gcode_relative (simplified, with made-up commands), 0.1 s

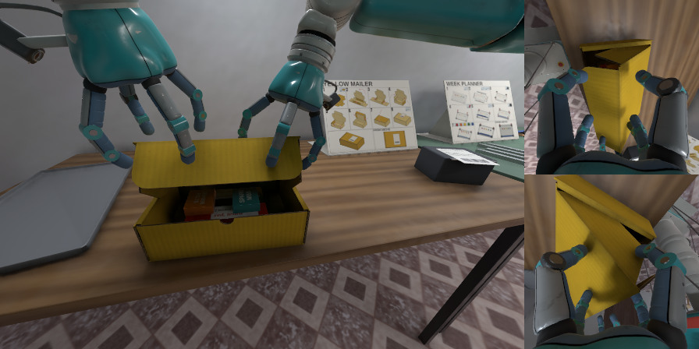R 439 -89 935, -5 34 -94, -93 32 17, 89, tips 0 -51 123, 50 0 123, 0 52 123, -53 0 123. L 417 65 970, 28 -8 -96, 76 63 16, 87, tips 0 50 123, 50 0 123, 0 -50 123, -51 0 123. Base. Head -11 27. Camera 167 -17 1036, 88 -16 -45, -18 -98 0

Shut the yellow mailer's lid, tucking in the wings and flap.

T1 G91 G1 X0.2 Y-0.7 Z1.0 A-0.1 B0.3 C-0.1 S85.7
T2 G91 G1 X1.4 Y-10.9 Z-5.7 A0.7 B1.8 C1.0 S87.5
